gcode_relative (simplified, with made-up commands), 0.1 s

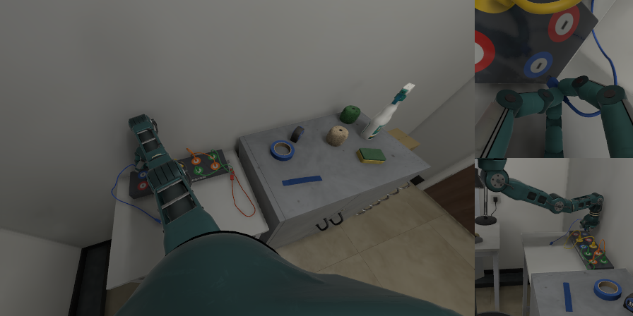R 613 303 97, -5 65 -76, -11 75 65, 4, tips 0 3 146, 12 7 151, -12 7 151. Base. Camera 103 -17 712, 59 -14 -79, -23 -97 0

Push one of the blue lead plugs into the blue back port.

G91 G1 X-0.2 Y-0.9 Z-5.2 A-0.1 B0.0 C-1.0 S0.0
